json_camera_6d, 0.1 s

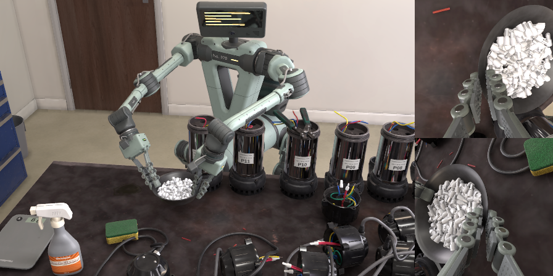R -173 145 1406, 47 88 -11, -79 47 39, 6. L -29 166 1355, -27 75 60, -83 -50 25, 8. Camera 903, -2 -88 -48
{"right": {"position": [-0.173, 0.145, 1.406], "rotation": [-0.393, 0.091, -0.915, -0.792, 0.471, 0.387], "gripper": 0.006}, "left": {"position": [-0.029, 0.166, 1.355], "rotation": [-0.489, 0.431, -0.758, -0.829, -0.500, 0.251], "gripper": 0.008}}

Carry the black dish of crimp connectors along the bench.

{"right": {"position": [-0.204, 0.138, 1.416], "rotation": [-0.407, 0.095, -0.909, -0.781, 0.479, 0.400], "gripper": 0.000}, "left": {"position": [-0.059, 0.165, 1.365], "rotation": [-0.492, 0.431, -0.757, -0.833, -0.485, 0.266], "gripper": 0.006}}
